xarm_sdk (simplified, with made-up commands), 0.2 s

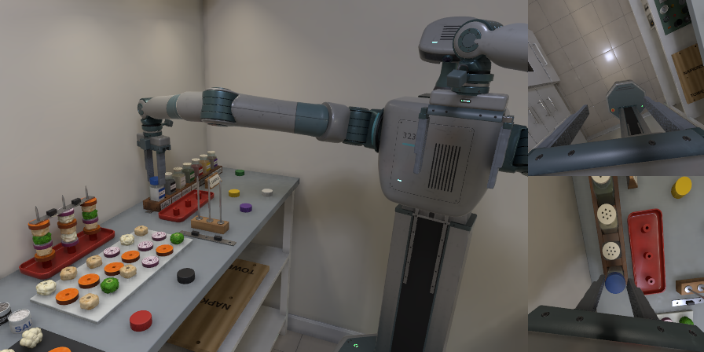R 383 -852 108, 0 0 -100, -1 100 0, 51. L 349 94 329, 0 0 -100, 0 -100 0, 128. Base. Camera 1161 208 563, -76 -56 -32, -60 80 2
right.set_servo_cartesian([382.9, -851.9, 108.0, -179.9, -0.1, -179.3])
right.set_gripper_position(339)
left.set_servo_cartesian([349.3, 94.1, 329.3, -180.0, 0.1, 0.0])
left.set_gripper_position(850)
base.move(0.0, 0.0, 0.0)

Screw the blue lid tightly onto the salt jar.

right.set_servo_cartesian([383.0, -852.0, 108.4, -180.0, -0.1, -157.8])
left.set_servo_cartesian([349.2, 94.2, 329.2, -179.9, 0.1, 0.0])
